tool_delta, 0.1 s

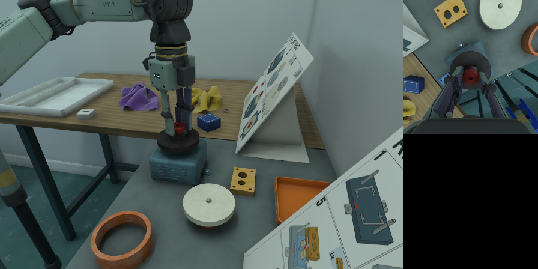R -60 255 495, 0 100 0, -65 0 -76, 31. Base. Camera 1185, -1 50 87, 100 1 0

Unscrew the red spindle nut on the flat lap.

R500499499500500444491 B500500500
